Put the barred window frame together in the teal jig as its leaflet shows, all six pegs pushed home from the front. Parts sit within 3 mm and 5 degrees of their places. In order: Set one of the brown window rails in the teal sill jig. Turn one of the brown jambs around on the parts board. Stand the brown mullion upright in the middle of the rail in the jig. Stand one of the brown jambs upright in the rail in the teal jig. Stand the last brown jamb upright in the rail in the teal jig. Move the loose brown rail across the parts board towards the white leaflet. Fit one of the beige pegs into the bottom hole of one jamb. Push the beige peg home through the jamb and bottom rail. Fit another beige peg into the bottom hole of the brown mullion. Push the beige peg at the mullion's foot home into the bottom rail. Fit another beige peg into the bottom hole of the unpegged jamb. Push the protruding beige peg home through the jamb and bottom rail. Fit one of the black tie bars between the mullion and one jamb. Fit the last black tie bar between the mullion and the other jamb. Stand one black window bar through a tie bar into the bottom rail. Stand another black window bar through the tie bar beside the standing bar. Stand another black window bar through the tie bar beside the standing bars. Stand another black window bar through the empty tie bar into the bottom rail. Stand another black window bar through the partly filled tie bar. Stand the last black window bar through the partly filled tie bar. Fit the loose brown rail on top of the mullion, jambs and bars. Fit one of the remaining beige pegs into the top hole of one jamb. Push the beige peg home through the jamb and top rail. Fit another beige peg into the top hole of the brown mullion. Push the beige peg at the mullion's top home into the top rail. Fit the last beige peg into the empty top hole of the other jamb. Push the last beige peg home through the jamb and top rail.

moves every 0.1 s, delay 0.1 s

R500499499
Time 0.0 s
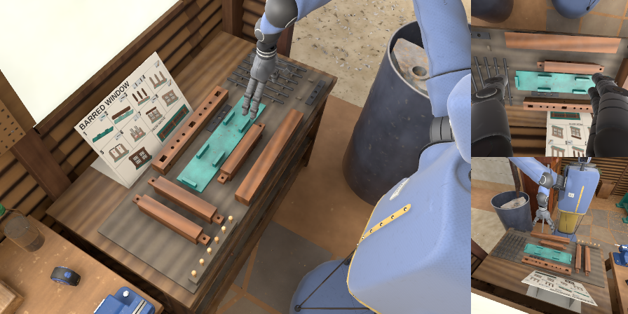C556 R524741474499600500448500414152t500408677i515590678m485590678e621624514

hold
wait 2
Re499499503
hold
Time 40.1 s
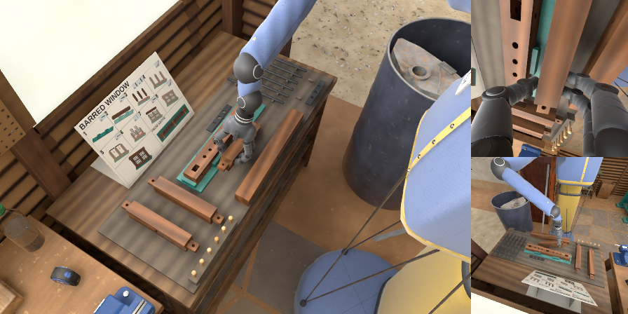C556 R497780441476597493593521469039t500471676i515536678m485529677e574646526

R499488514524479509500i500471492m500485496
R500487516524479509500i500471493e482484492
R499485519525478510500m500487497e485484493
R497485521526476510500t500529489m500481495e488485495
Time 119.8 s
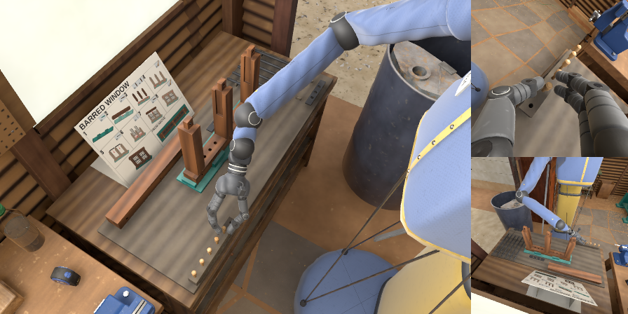C556 R492788375478565427406465497019t500478676i515520678m485520679e591701504

Rt500504500m500494499
Ri500496500
Rt500504500i500495500m500495500
Rt500504500m500496500
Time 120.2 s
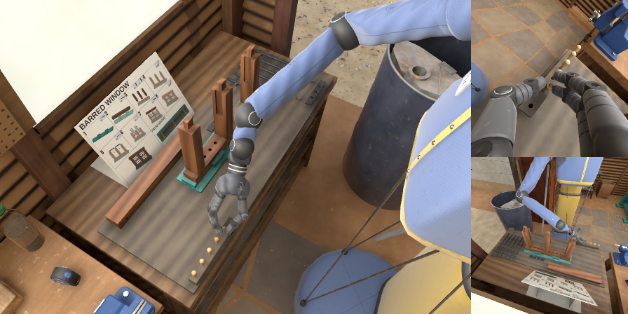C556 R492788375478565427406465497011t500482676i515516678m485515678e591701504

Rt500501500i500495500m500499500
Rt500499500i500495500m500501500
Ri500495500
Rt500501500i500500499m500498500
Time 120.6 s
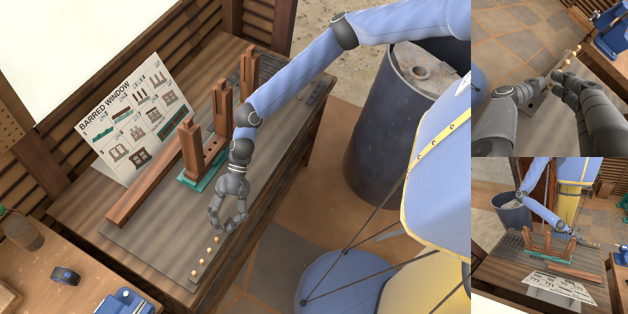C556 R492788375478565427406465497007t500483677i515510678m485515678e591701504

Rt500504499i500499499m500496499
R501497499t500505498
R501490499t500504499m500496499e498494504
R500482499m500496498e497491507
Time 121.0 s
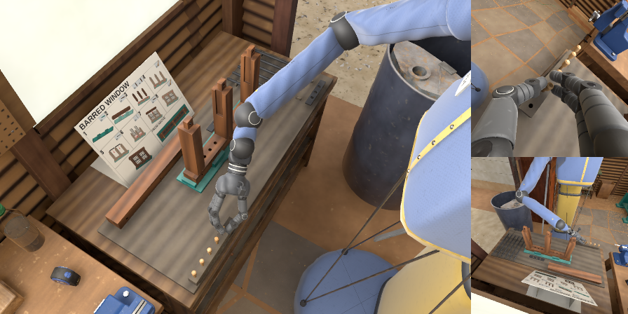C556 R492787375478565427406465497005t500485676i515509677m485514679e591700505

R500477499e498491508
R501475500501500501500i500499500m500495498e499490509
R504474508504498504500
R507478518508496508500
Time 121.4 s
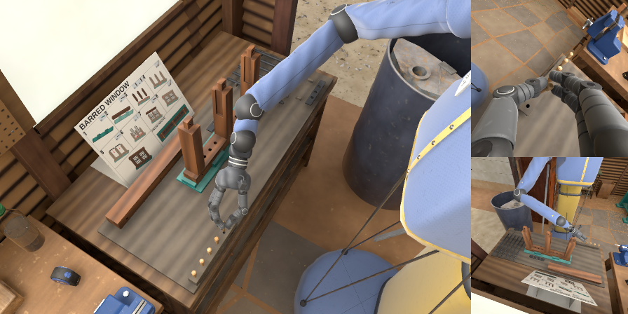C556 R492777376477565428407464497004t500485676i515508677m485514678e590696508

R512491530513494513500
R515504540517493517500
R516510544520492518500e524482525
R516512545521491518500e524481524
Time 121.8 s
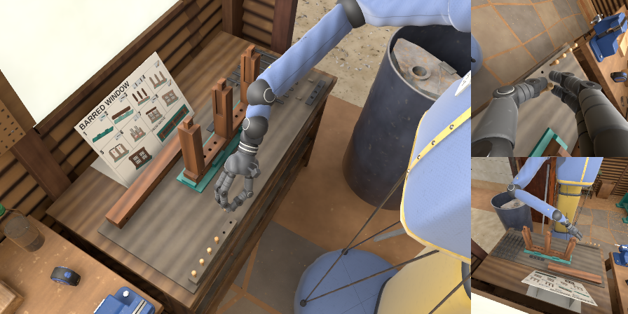C556 R498775392468574440417448479004t500485676i515508677m485514678e597689518

R515511545522491517500
R516511544522490516500
R516511544523490515500
R516511544524490515500e527488516
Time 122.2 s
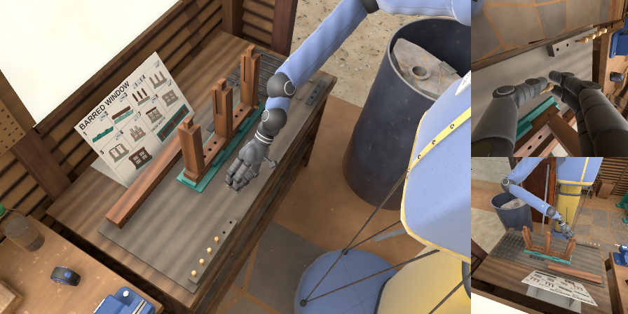C556 R504781412456581460437441449004t500485676i515508677m485514678e608682527

R516511543524490514500e527488515
R516511544524491513500e529491512
R516512544525491512500e529494510
R516512544525490511500e528495509
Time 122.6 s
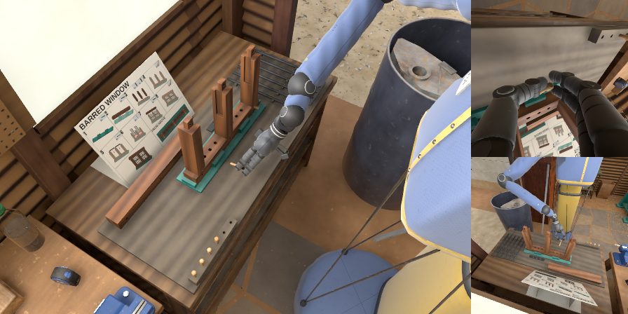C556 R511786433444581482458454422004t500485676i515508677m485514678e619677533

R516512544525491510500e525497507
R515511543525492509500
R512511538523493508500
R509510531520494506500
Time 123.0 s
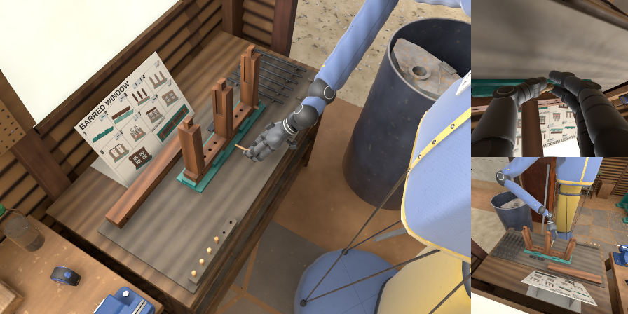C556 R517791453435576503475482405004t500485676i515508677m485514678e630676536

R502510521513496504500
R495509512506498503500
R494505505
Re496498500
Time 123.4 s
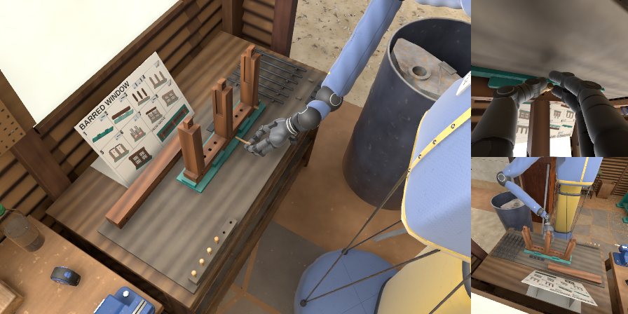C556 R517795462431572511481497402004t500485676i515508677m485514678e632677536

R500499498
hold
hold
hold
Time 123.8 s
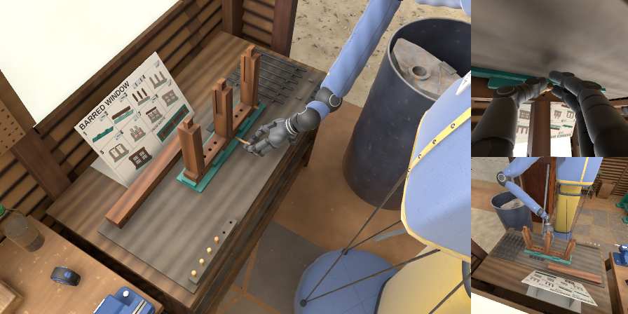C556 R517796463431571511480497402004t500485676i515508677m485514678e631677536

hold
R499499498501500500500
R497499497
R496498496501499499500
R496498496502498499500
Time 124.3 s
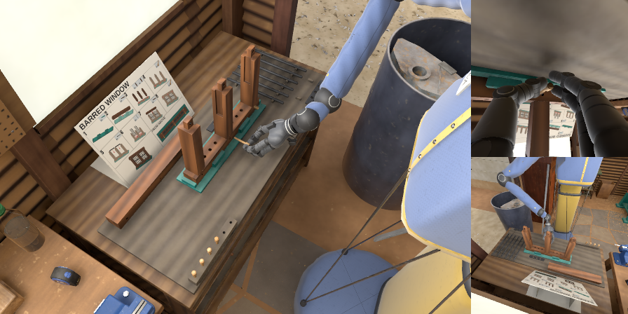C556 R516796462431572512481498402004t500485676i515508677m485514678e630678535

R496499496502498499500
R497499496
R496499497501499499500
R496499500
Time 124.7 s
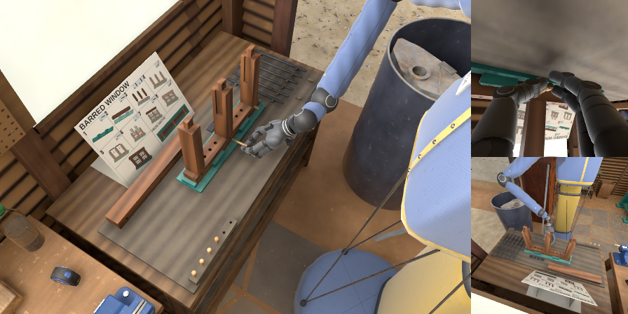C556 R514796461432572512483500401004t500485676i515508677m485514678e628678535

R495498501
R496498501
R496498501
R496499502
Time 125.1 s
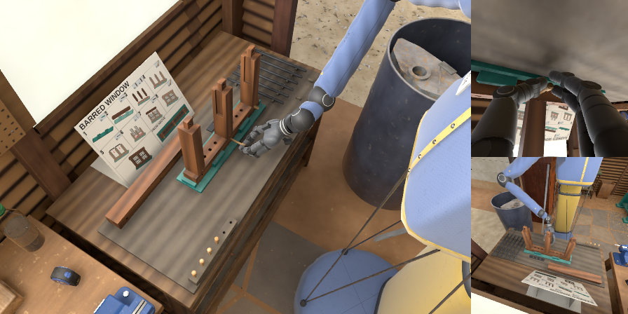C556 R512796461432573512483500401004t500485676i515508677m485514678e627677535

R496499501
R497498501
R496498501
R496498501
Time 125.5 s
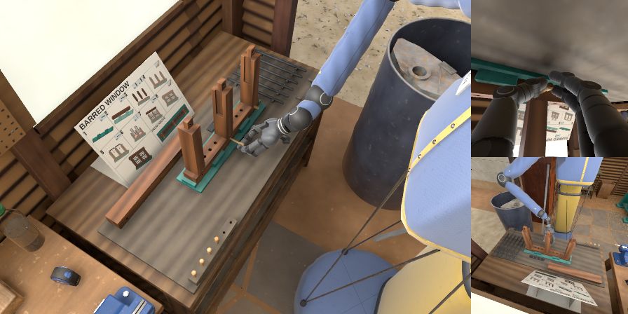C556 R510796463432573512483500401004t500485676i515508677m485514678e627677535

R496499501
R497499502
R497499502
R496499502
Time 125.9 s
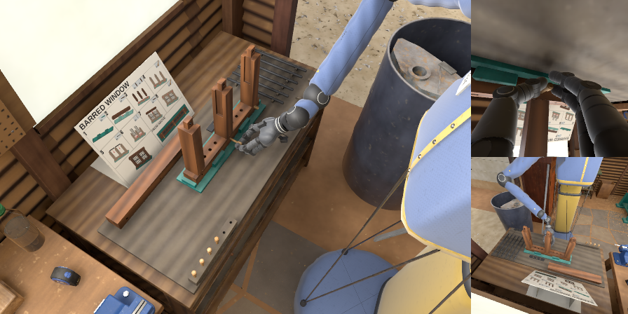C556 R509796464432573512484500401004t500485676i515508677m485514678e626677535

R496499501
R496498501
R497498501
R497499502
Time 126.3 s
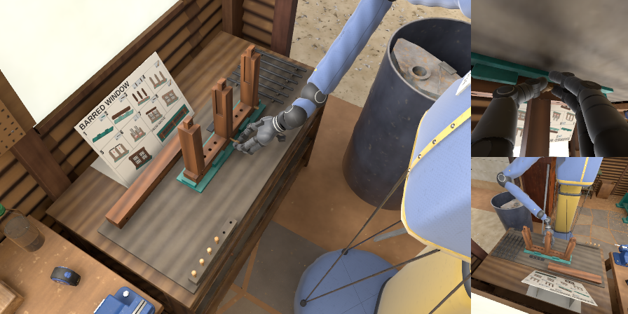C556 R507796465432572512483500401004t500485676i515508677m485514678e625677535

R497499501
hold
hold
hold
Rt500501499m500498499
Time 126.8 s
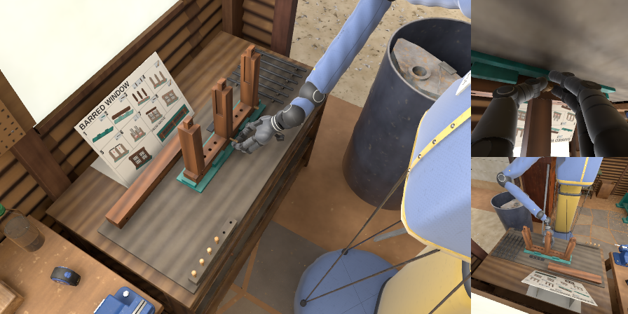C556 R505796466432573512483500401004t500485676i515508677m485514678e625677535

Rt500501500m500499500
Rt500498500i500502500m500502500
Rt500497500i500503500m500503500
Rt500496500i500505500m500504500
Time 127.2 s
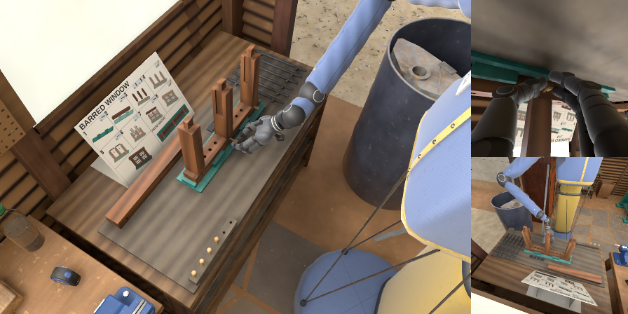C556 R506796466432573512483500401006t500484676i515508677m485515678e625677535

Rt500495500i500509501m500505500
Rt500497500i500509501m500503500
hold
hold
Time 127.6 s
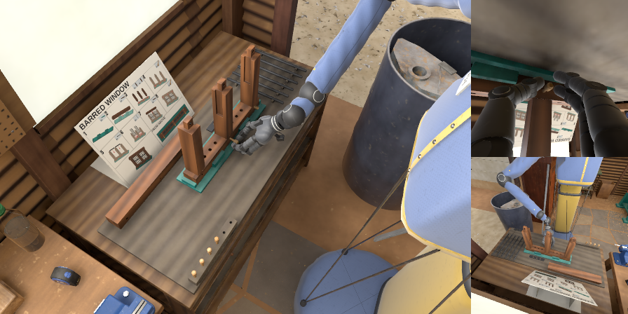C556 R506796466432573512483500401017t500479676i515517678m485520678e625677535

Ri500502500
R504499497
R510499493e502499501
R512497488
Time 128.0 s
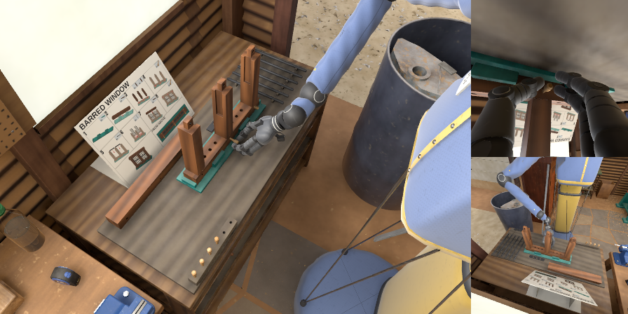C556 R507796465432573512483500401019t500479676i515520678m485520678e625677535

R508495483
R504495482
R499494484
R497495490
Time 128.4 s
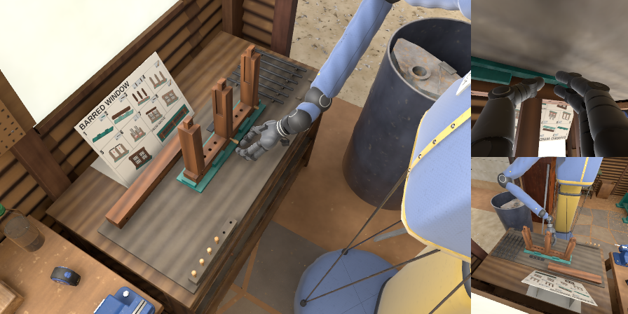C556 R510794458432573512484500401019t500479676i515520678m485520678e625678534

hold
hold
hold
R500499499
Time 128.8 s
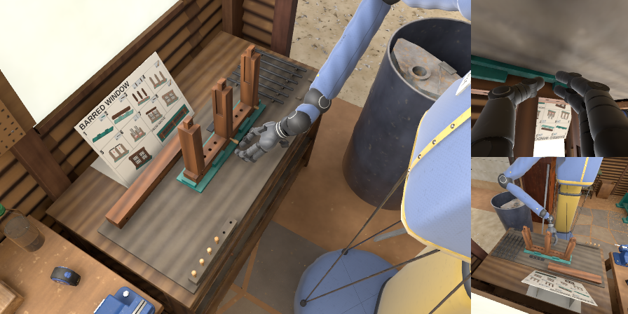C556 R509794457432573512483500401019t500479676i515520678m485520678e624679533

hold
R498498500
R497498501
R496499501
R496499501
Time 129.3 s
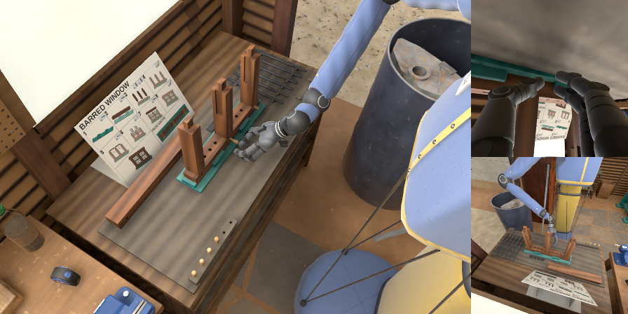C556 R508794457432573512483500401019t500479676i515520678m485520678e623679533

R496499501
R497498501
R497498501
R496498502
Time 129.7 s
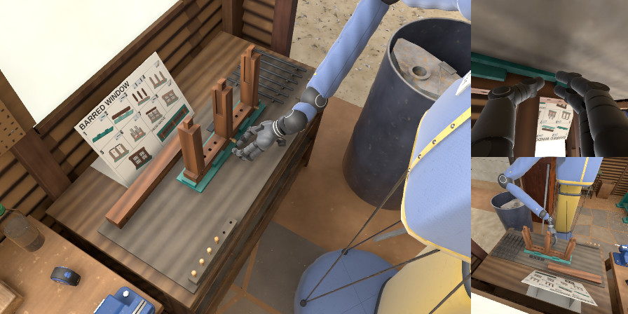C556 R506794458432573512484500401019t500479676i515520678m485520678e623679533

R496499501
R497499501
R498499501
R498499501
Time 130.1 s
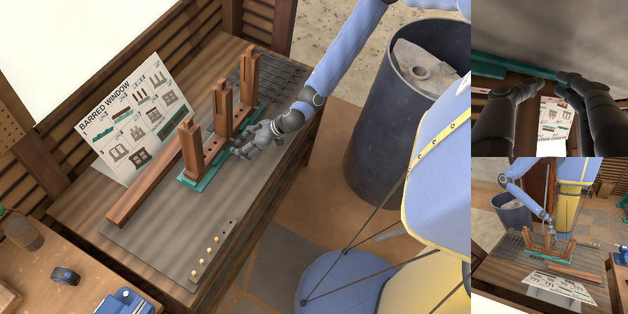C556 R504794459432573512484500401019t500479676i515520678m485520678e622679533

hold
R499499500e497497501
R498499500
R498498501
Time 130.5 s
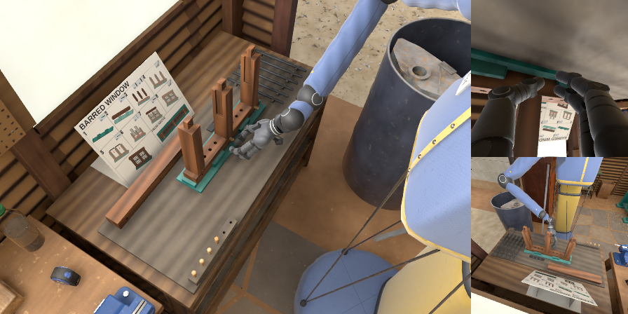C556 R504794460432573512484500401018t500479676i515520678m485520678e622678533

R501498499t500498501
hold
Rt500497501
hold
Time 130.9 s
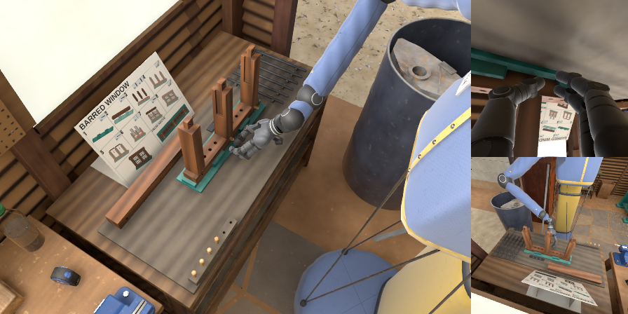C556 R504794460432573512483500401018t500479676i515520678m485520678e621678533

hold
hold
R501499499
R503499497
R509498493t500498501
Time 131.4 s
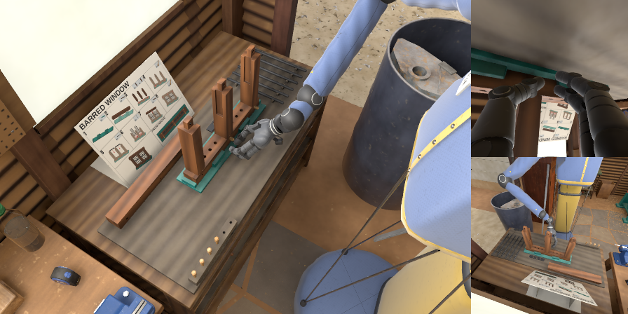C556 R504794460432573512483500401019t500479676i515520678m485520678e622678533

R513497486498501500500t500499500
R509495473491503498500t500501500
R499492459484505496500e495506496
R489489450479508494500e486507493
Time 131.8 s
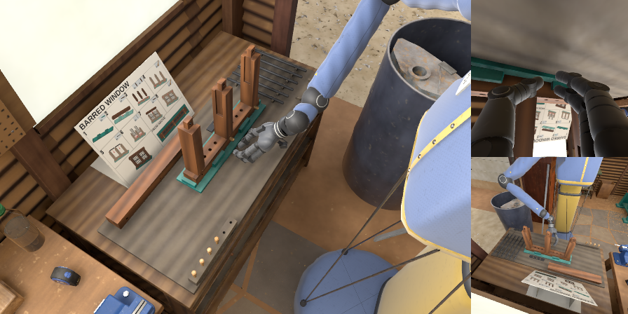C556 R507793454433574509481495402020t500477677i515520678m485520678e623680533

R483487446475509492500e480509489
R481487445474510490500e476511487
R482487444473510488500e473513484
R482486443474511487500e471513482
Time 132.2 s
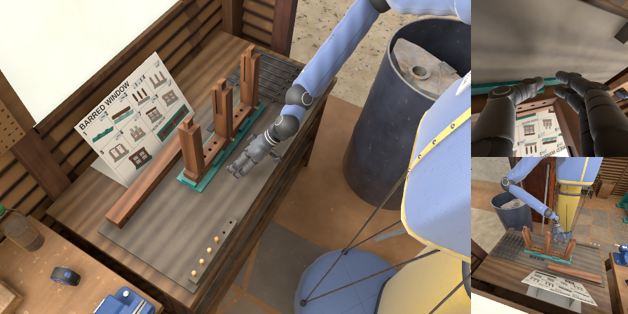C556 R501789431441580490466465413019t500479677i515520678m485520678e615684528

R481486444475511487500e470513479
R480487444475510486500e469514477
R481488444476510485500e470515476
R481488445477510484500e470515473
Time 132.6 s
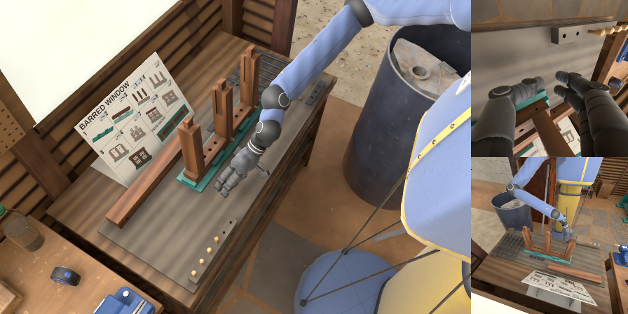C556 R493784406452582468445444438019t500479677i515520678m485520678e602691518

R480487445477510484500e472516471
R480487444477510483500e473517468
R480488444478510482500e473518466
R480488444479509481500
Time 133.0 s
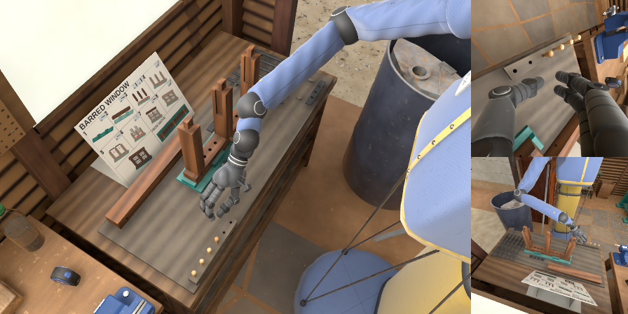C556 R484779381465577446423444469019t500479677i515520678m485520678e589698505

R482490446481508482500
R484497452485506486500
R487505459490504490500
R491508470495502495500e488509475
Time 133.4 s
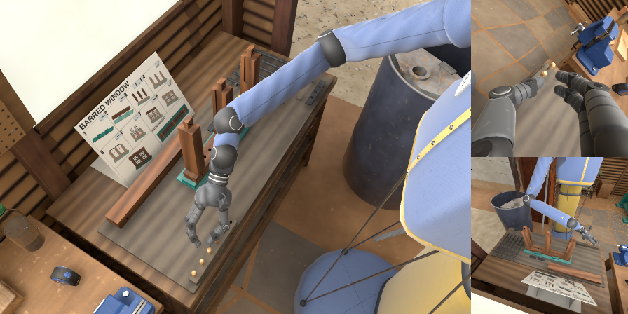C556 R476776358477567429408461493019t500479677i515520678m485520678e579707488

R495509481498501498500e492504485
R498505491
hold
hold
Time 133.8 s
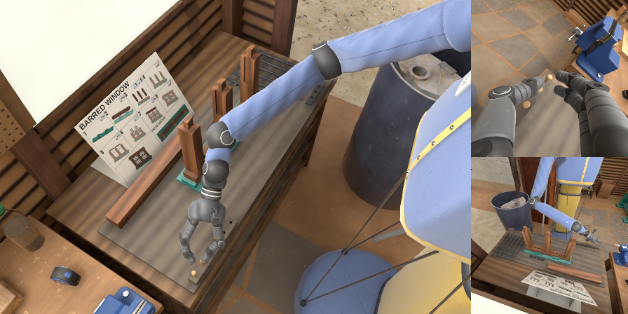C556 R474779349479564426406466497019t500479677i515520678m485520678e575709480

hold
hold
hold
hold
R499504493
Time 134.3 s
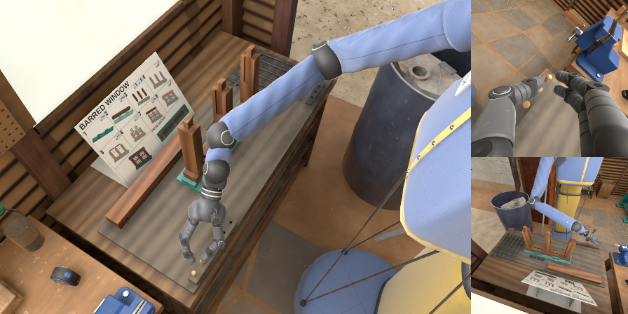C556 R474779349479564426406465497019t500479677i515520678m485520678e575710480

R497510487
R495514482
R494515481501501501500
R496513484
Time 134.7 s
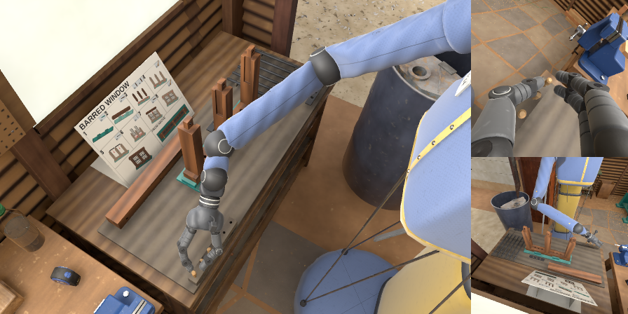C556 R472784344479564426406465497019t500479677i515520678m485520678e573711476

R498509488
R499504494500500500500
hold
hold
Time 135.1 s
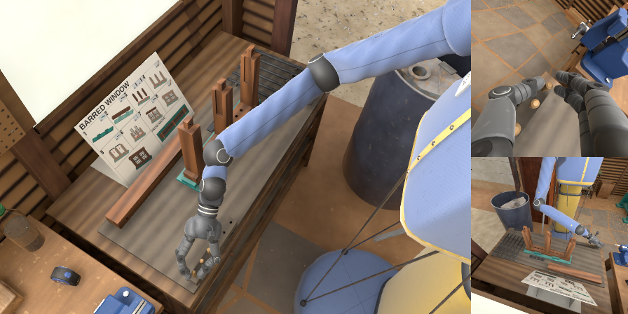C556 R471788340478564427406465497019t500479677i515520678m485520678e572713471

hold
R501499498t500506500i500495500m500494500
hold
Rt500506500i500495500m500494500
Rt500506500i500495500m500494500
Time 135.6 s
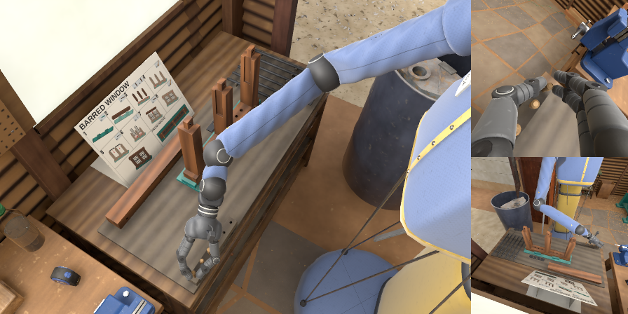C556 R471788340478564427406465497010t500483677i515516678m485515679e572713471

Rt500501499i500495500m500499499
Rt500500499i500495500
Ri500495500
Rt500501500i500500499
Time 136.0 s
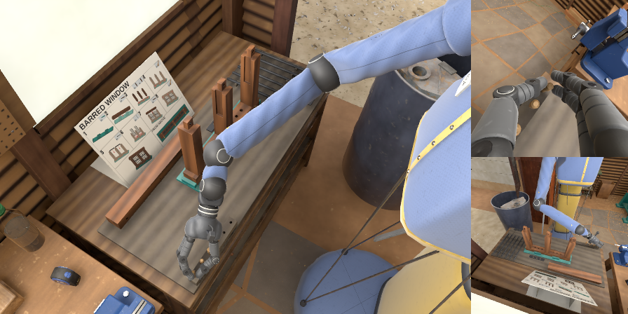C556 R471788340478564427406465497006t500484677i515511678m485515678e572713471

Rt500504499i500499499m500496499
Rt500505498
R500494499
R500485499m500496499
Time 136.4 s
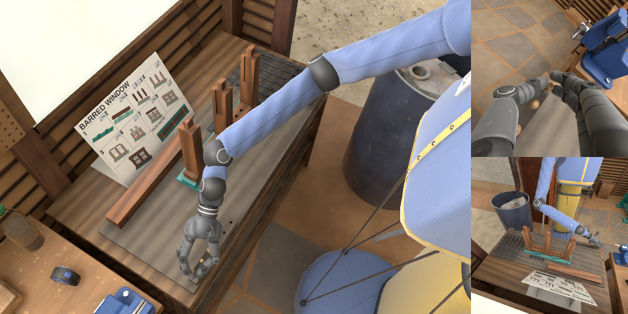C556 R471787340478564427406465497004t500486676i515509677m485515678e572713471

R500478500t500503499
R501475500m500495498e495491508
R500475504502499503500e495488512
R499478512506497508500e497487518
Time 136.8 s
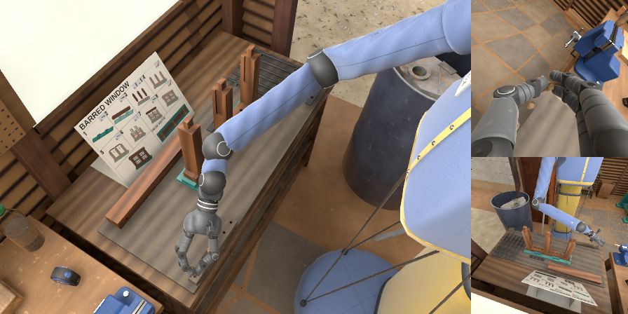C556 R471778340477564427407464497004t500486676i515509677m485515678e571711473

R500490523510495513500e501486523
R501505533514493518500
R502514539517492521500
R507517539518491521500
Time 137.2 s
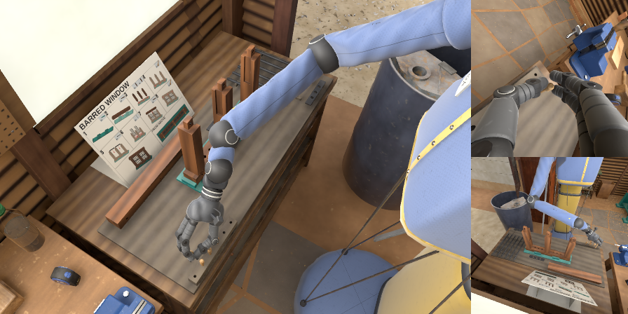C556 R470777352468570437418446482004t500486676i515509677m485515678e572705483

R510517539520491520500e515488529
R513516540521491519500e516487529
R517515540521491518500e520489528
R521516540521491518500e523491527
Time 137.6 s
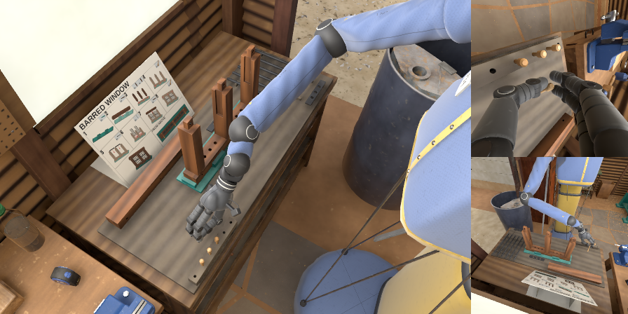C556 R474784371454576453441435453004t500486676i515509677m485515678e579700496

R522515540523492517500e522491525
R522513542524492515500e519490523
R521511542525492513500e515487521
R521509543526493511500e511486518
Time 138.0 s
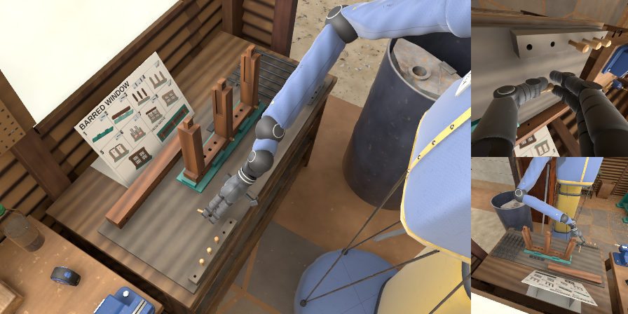C556 R483790390441576473463445425004t500486676i515509677m485515678e588696507

R520506543527494509500e505484516
R518505543528494508500e499483513
R515502540527495506500e492482509
R513501536524497503500e487482506
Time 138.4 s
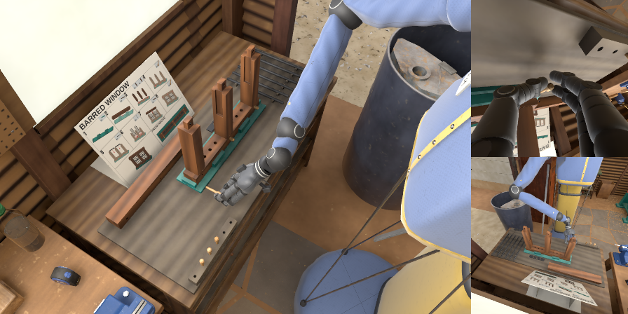C556 R492793410433574497478476406004t500486676i515509677m485515678e591689514

R506502527518498502500e486487502
R497506517510499501500e490494499
R494506509504500500500e495499498
R497502502502500500500e499500499
